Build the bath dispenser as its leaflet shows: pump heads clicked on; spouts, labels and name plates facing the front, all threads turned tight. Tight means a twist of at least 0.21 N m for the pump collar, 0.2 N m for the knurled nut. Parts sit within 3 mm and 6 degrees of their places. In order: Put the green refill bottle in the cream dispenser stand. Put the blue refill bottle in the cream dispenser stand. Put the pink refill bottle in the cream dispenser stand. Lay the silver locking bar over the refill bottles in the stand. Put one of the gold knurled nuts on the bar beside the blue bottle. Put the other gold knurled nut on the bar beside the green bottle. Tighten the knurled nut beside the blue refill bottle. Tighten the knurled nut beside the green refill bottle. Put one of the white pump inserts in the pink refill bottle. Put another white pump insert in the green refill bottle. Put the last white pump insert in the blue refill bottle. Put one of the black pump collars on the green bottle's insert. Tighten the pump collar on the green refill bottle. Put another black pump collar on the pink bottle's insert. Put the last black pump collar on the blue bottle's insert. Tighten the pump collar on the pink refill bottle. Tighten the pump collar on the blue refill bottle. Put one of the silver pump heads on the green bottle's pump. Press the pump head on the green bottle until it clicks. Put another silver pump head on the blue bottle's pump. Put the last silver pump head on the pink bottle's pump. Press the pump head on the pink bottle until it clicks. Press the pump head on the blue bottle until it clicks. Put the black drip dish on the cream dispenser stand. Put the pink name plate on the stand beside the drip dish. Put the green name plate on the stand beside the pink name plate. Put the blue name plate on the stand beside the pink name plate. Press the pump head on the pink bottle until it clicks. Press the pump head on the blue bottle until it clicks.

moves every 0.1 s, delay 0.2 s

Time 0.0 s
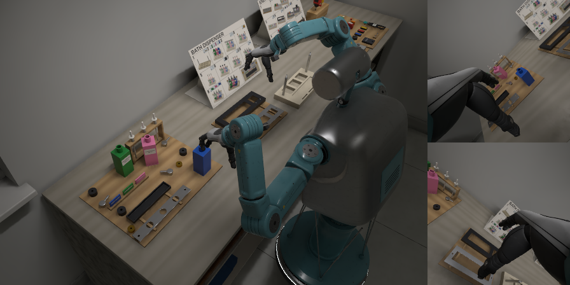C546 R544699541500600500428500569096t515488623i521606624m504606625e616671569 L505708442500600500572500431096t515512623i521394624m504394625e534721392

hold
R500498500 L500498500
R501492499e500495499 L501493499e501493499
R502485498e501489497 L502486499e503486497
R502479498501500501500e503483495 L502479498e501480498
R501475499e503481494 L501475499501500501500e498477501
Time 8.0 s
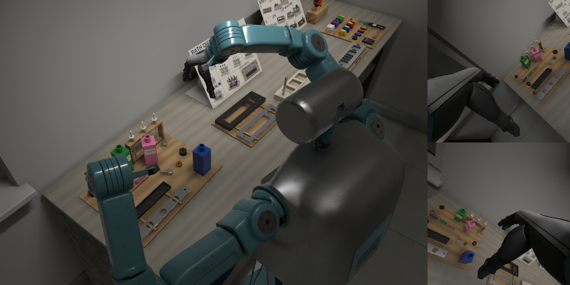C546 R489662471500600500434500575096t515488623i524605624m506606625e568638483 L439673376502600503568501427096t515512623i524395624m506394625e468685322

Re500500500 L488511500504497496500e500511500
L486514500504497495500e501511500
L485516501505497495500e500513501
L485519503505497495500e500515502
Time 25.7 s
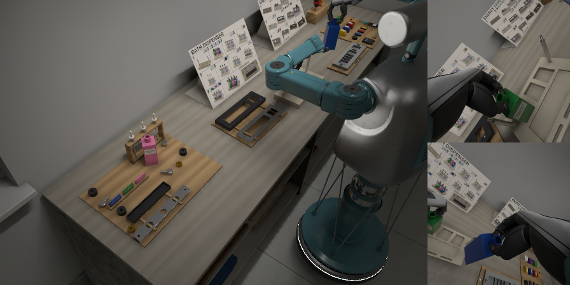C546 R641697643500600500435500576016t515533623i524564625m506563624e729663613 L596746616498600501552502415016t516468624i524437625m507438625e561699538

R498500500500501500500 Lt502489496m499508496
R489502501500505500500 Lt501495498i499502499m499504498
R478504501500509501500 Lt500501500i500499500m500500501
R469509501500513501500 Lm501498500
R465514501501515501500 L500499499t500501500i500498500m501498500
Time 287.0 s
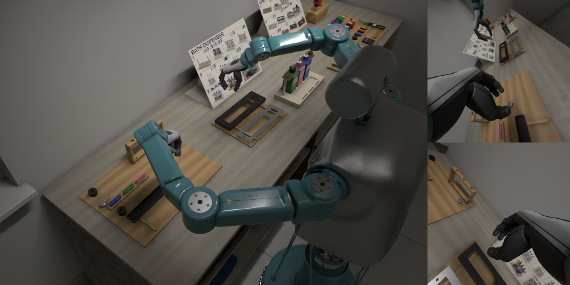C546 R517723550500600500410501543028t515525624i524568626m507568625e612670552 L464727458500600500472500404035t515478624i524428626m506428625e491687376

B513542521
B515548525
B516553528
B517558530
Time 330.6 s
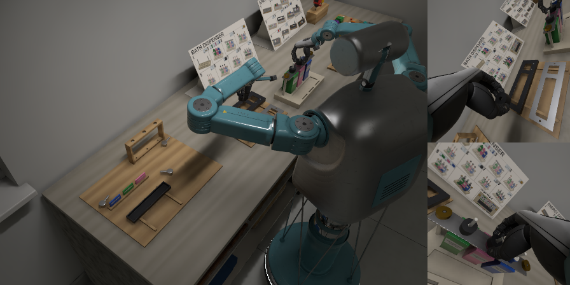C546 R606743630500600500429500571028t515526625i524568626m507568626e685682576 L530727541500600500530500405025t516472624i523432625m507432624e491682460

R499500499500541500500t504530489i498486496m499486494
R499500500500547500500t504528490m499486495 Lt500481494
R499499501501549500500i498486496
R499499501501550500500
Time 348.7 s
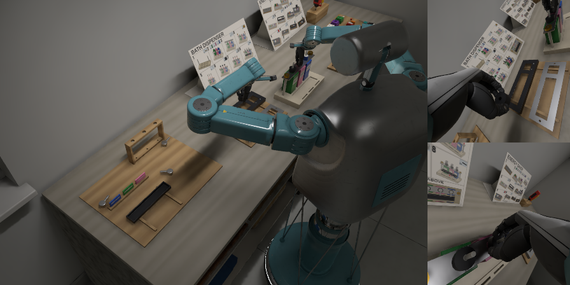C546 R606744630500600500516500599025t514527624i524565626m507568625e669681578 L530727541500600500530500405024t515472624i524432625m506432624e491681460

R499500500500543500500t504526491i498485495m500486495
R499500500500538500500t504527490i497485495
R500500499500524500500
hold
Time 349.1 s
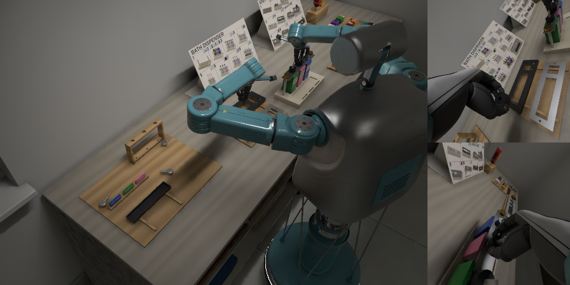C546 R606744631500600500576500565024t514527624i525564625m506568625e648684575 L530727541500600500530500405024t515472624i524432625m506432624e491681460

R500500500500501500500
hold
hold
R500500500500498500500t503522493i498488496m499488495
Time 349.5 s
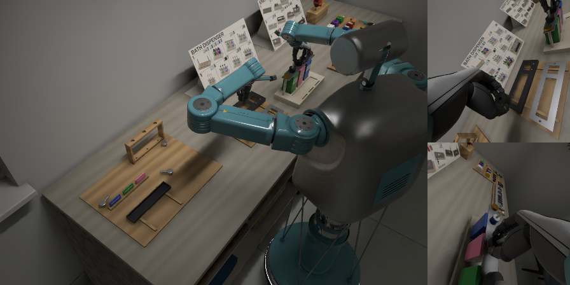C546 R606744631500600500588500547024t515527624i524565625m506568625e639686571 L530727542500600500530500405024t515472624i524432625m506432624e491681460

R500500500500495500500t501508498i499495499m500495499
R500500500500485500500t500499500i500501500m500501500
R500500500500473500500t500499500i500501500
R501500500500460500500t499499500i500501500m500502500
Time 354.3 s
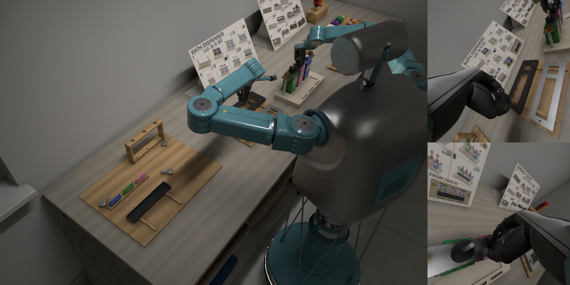C546 R606744630501600500479501598035t514521624i524571626m505572625e675679578 L530727541500600500530500405025t515472624i524432625m506432624e491681460

R501500501500465501500
R500498501500480500500
R500499501500493500500
hold
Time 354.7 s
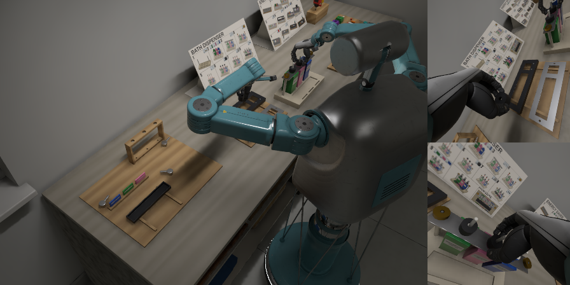C546 R606744630500600500429500571035t515522624i524571626m506571625e684681576 L530727541500600500530500405025t515472624i524432625m506432624e491682460

R500501500
hold
Rt500501500i500498500m500499500
R500500500500501500500t500505500i500494500m500495500
R500500500500502500500
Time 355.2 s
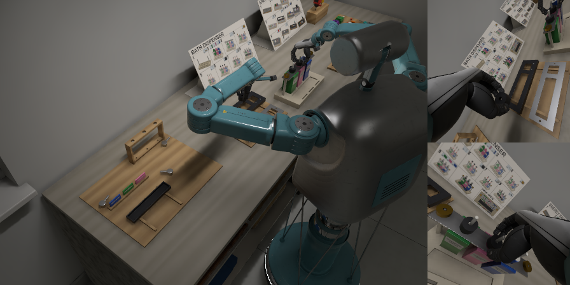C546 R606744631500600500427500569035t515522624i524571626m506571625e684681576 L530727541500600500530500405025t515472624i524432625m506432624e491681460

R500500500500503500500t500504500i500494500m500495500
R500500500500503500500t500501500i500498500m500499500
R500500499500513500500t501513497i499493498m500495498
R500500499500528500500t503524493i498489496m500491496e494500501
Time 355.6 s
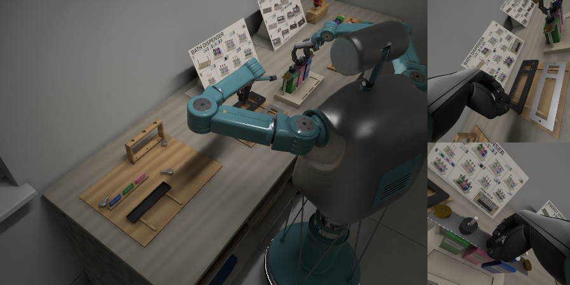C546 R606744631500600500430500571028t515524625i524567626m506567626e684681576 L530727541500600500530500405025t515472624i524432625m506432624e491681460

R499500499500539500500t504529490i498486495m499488495
R499500500500545500500i498486495 Lt500480493i499510498
R499500501500549500500t505528490i498484495m499487495
R499499501500551499500i497484495
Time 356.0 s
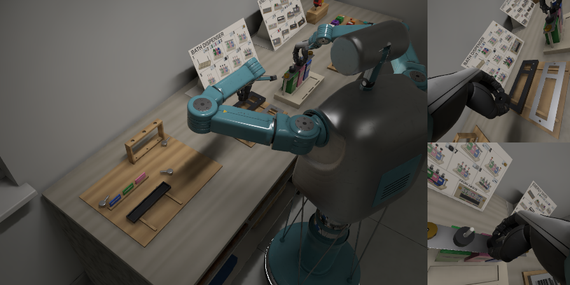C546 R606744630500600500466500594025t514527624i524566625m506566625e681681577 L530727541500600500530500405025t515472624i524432625m506432624e491681460

R499499500500551499500
R499499500500550500500 Lt501485495i498508498m500507497
R499500500500549500500e446504492 Lt501487496i498507498m500506498
R499499500500545499500
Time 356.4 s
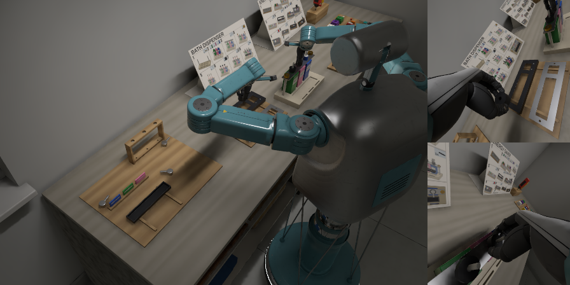C546 R606744631500600500538501593025t514527624i524566625m506566625e665681578 L530727541500600500530500405024t514471623i524432625m506432624e491681460

R499499500500541499500 Lt502487496
R499499499500529500500
R499499499500513500500
R499499500500503500500
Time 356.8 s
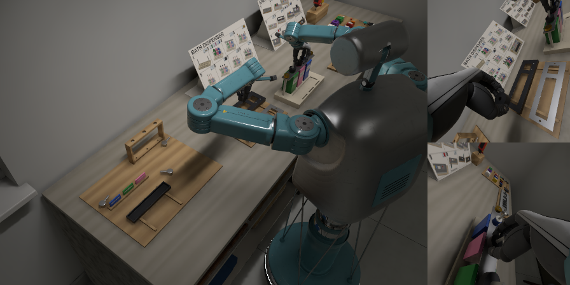C546 R606744631500600500585500553024t514527624i524566625m506566625e644684573 L530727541500600500530500405025t514472623i523432625m506431624e491681460

hold
Rt504526491
Rt502513497i499492498m500494498
R500499500500498500500t500499500i500501500m500499500 Lt502485496m500507498
R500499500500490500500m500501500
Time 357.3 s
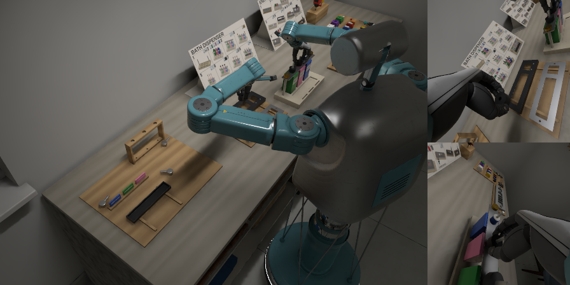C546 R606744631500600500588500548024t514527624i524566625m506566625e639686571 L530727541500600500530500405025t514472623i523432625m506432624e491681460

R500499500500479500500t500499500i500502500m500502500 Li499508498
R500500500500466500500t500499500i500502500m500502500
R500500500500454500500t500497500i500503500m500503500
R501500499499447500500t500496500i500503500m500504500
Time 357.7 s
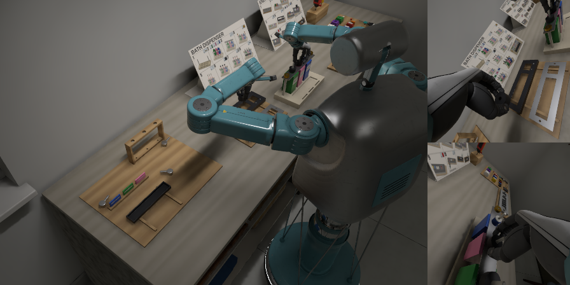C546 R606744631500600500580500561029t514525624i524568626m505568625e645683574 L530727541500600500530500405025t515472623i523432625m506432624e491681460

R501500499499445500500m500502500
R501501499499444501500
R501501499499444501500t501500500
R501500500500448501500m501500500
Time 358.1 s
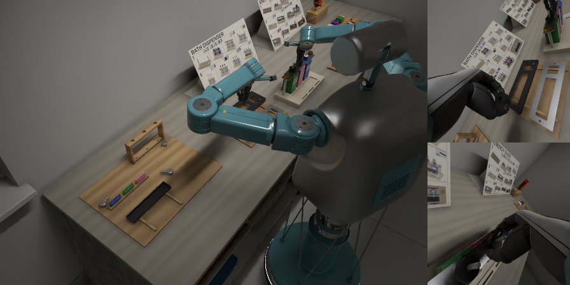C546 R606744631501600500518500598036t514521624i524571626m506572625e667679578 L530727541500600500530500405025t515472623i523432625m506432624e491681460

R500500501500455501500e523501497
R500500501499460500500t500501500
R500499502500474501500
R500500501500489501500
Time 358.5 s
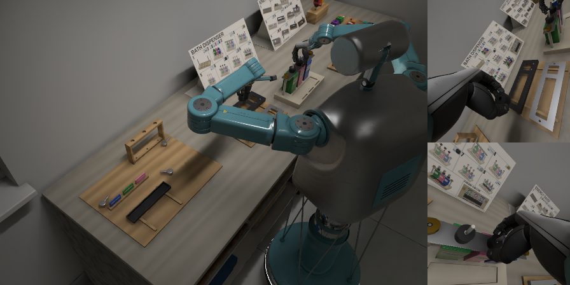C546 R606744630500600500446500584036t515521624i524572626m506572625e683680577 L530727541500600500530500405025t515472623i523432625m506432624e491681460

hold
R500500500
Rt500501500i499497500m500498500
R500500500500501500500t500504500i499494500m500495500
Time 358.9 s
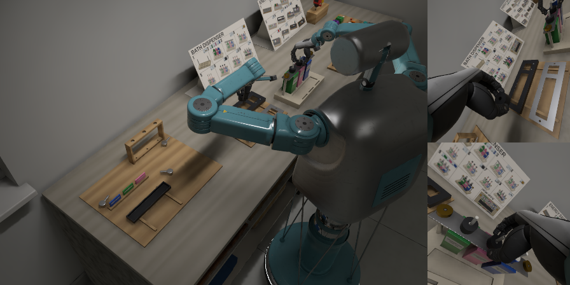C546 R606744630500600500428500569035t515522624i524572626m506572625e684681576 L530727541500600500530500405025t515472623i523432625m506432624e491681460

R500500500500502500500i500494500m500495500
R500500500500503500500t500504500i500494500m500495500
R500500500500504500500i500498499m500498499
R500500500500515500500t501514497i499493498m500494498
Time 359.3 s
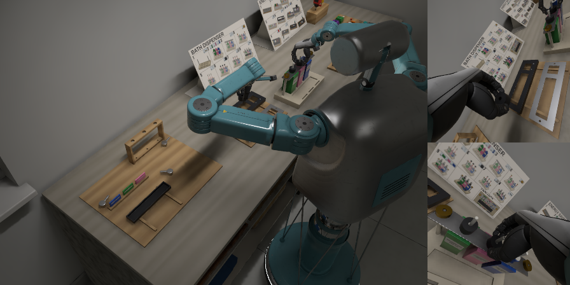C546 R606744630500600500429500570029t515524624i524567626m506568626e684681576 L530727541500600500530500405025t515472623i523432625m506432624e491681460

R500500500500529499500t503524492i498489496m499490495e493500501
R499500499500539499500t504528490i498487496m499488495
R499500500500546500500t504528490i498485495m499486494
R500499501501549500500m500486495
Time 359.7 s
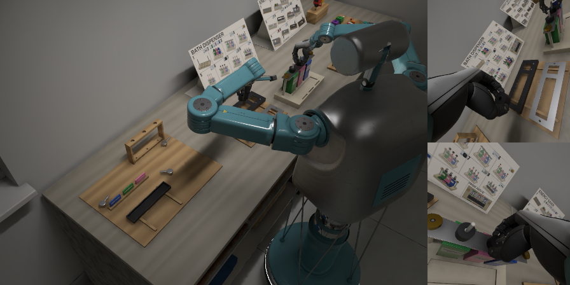C546 R606744630501600499452501588025t514527624i524566625m506567625e683680577 L530727541500600500530500405025t515472623i523432625m506432624e491681460

R500499500501550500500
R499499500500551500500
R500499500500551500500
R501500500500491500500t512526491i497487496m499484494
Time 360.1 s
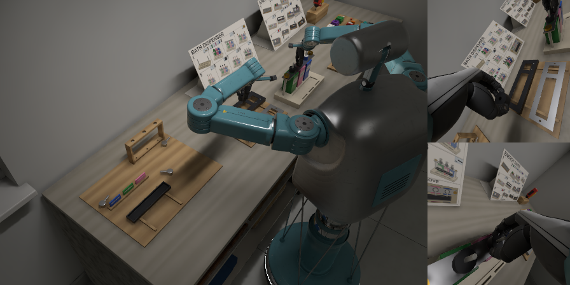C546 R606744630500600500521500598024t510527623i525564625m507567625e670680578 L530727541500600500530500405025t515472623i523432625m506432624e491681460

Rt516526491
hold
hold
R499500499
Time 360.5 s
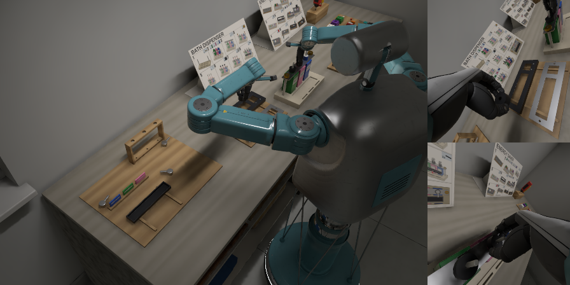C546 R606744631499600500523500597024t513527624i525564625m507566625e667680578 L531727541500600500530500405025t515472623i523432625m506432624e491681460

Rt509526491m498487494
Rt509524492i497488496m499488495
R500500500500502500500t510522493i497489496m499489495
R500499499500506500500m500489496
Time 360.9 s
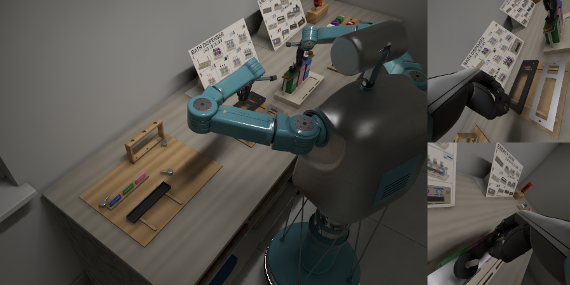C546 R606744631500600500522500598024t513527624i525564625m506566625e667680578 L530727541500600500530500405025t515472623i523432625m506432624e491681460

R500499498500510499500t510521494m499489496
R499499499500512499500t510523493i497488496
R500499499500512500500
R500500499500499500500t512523493m499488495
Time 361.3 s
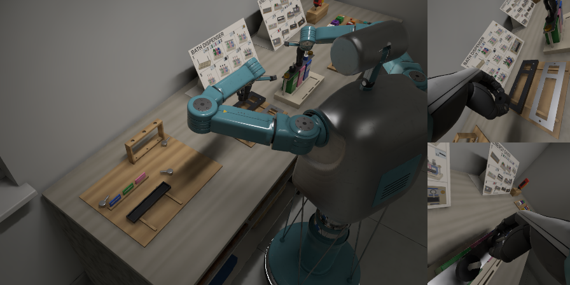C546 R606744630500600500531500595024t512527624i525565625m507567626e665680578 L530727542500600500530500405025t515472623i523432625m506432624e491681460

hold
Rt514523493m500487495
hold
hold
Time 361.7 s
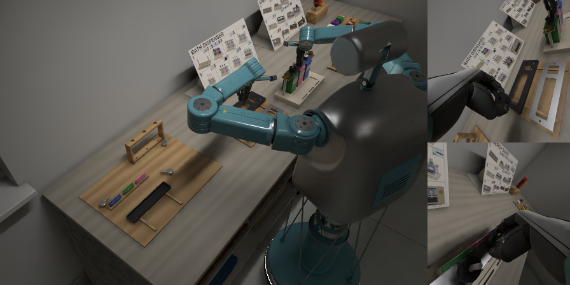C546 R606744630500600500531500595024t512527624i525565625m506567625e664681578 L530727541500600500530500405025t515472623i523432625m506432624e491681460

Rt512520494i497489497m499489496
R500499500t505508498i499496499m499495498
Rt500499500i500501500m499500500
Rt500499500m500501500
Rt500498500i500502500m500502500
Rt501498500i500502500m501502500
Rt501496500i500505500m500504500
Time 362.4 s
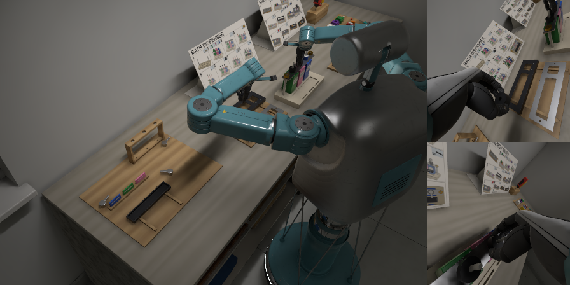C546 R606744630500600500532500595029t512524624i525567625m506569626e664680578 L530727541500600500530500405025t515472623i523432625m506432624e491681460

Rt502497500i499505500
Ri499503500m500501499
Rt502500500
Lt502485496m500508497
hold
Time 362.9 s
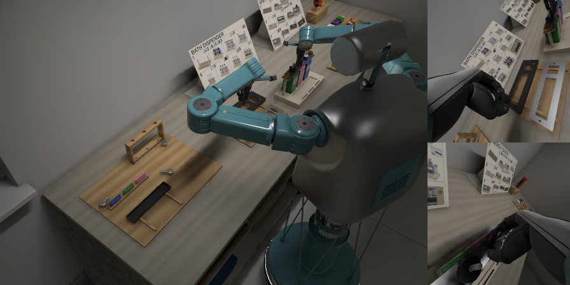C546 R606744630500600500532500595036t514521624i524572625m506572625e664680578 L530727541500600500530500405025t515472623i523432625m506432624e491681460

R500499500
R500490500
R500478500
R500467499500498500500
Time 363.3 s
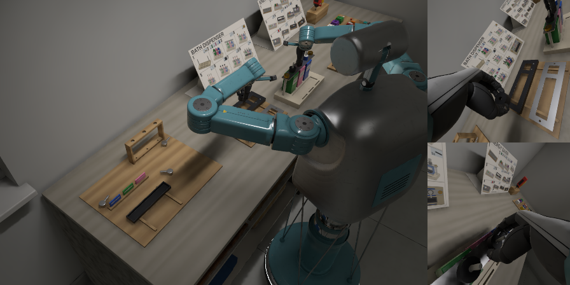C546 R606743630500600500532500595035t515522624i524572625m507572625e664680578 L530727541500600500530500405025t515472623i523432625m506432624e491681460

R501461498500495500500
R503466494500491500500
R505476488500486500500
R507486483500483500500
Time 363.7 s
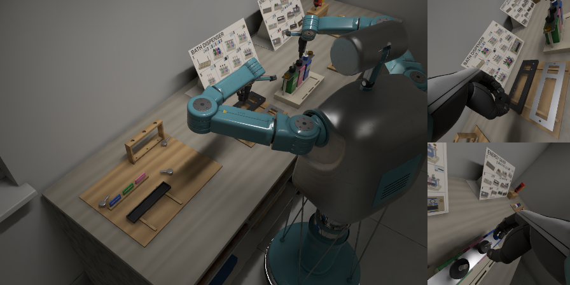C546 R606729630500600500527500596035t515522624i524572625m507572625e666674577 L530727541500600500530500405025t515472623i523432625m506432624e491681460

R508492479500482500500
R509497477499482500500
R510500476499482500500
R510502476499482500500
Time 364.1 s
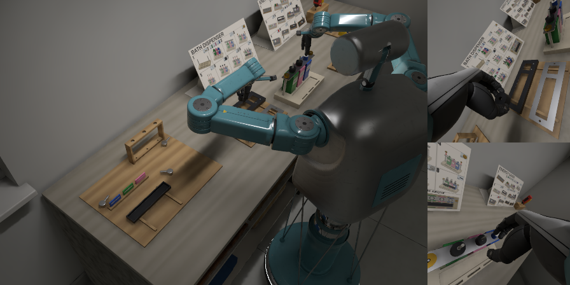C546 R609724622500600501503499600035t515522624i524572625m507572625e677671576 L530727541500600500530500405025t515472623i523432625m506432624e491681460

R510504476500482500500
R509506476500483500500
R509507477499483500500
R509507478499483500500
